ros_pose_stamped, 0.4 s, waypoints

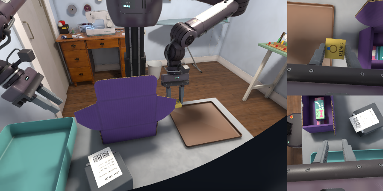R 625 -271 1060, -7 57 -82, 99 12 0, 30. L 503 155 950, 41 4 -91, 10 -100 0, 43. Base. Camera 1003 -33 1371, -79 8 -60, 9 100 1
right_pose: {position: {x: 0.6253, y: -0.2708, z: 1.0596}, orientation: {x: -0.632, y: -0.715, z: -0.197, w: 0.225}}
right_gripper: {position: 0.0304}
left_pose: {position: {x: 0.5027, y: 0.1548, z: 0.9496}, orientation: {x: -0.976, y: -0.048, z: -0.210, w: 0.010}}
left_gripper: {position: 0.0434}
base: {forward: 0.0000, left: 0.0000, turn_left: 0.000}

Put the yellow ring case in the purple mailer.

right_pose: {position: {x: 0.6254, y: -0.2716, z: 1.0596}, orientation: {x: -0.631, y: -0.715, z: -0.198, w: 0.225}}
left_pose: {position: {x: 0.5103, y: -0.0086, z: 0.9475}, orientation: {x: -0.977, y: -0.044, z: -0.209, w: 0.009}}
left_gripper: {position: 0.0320}
base: {forward: 0.0000, left: -0.0001, turn_left: 0.000}
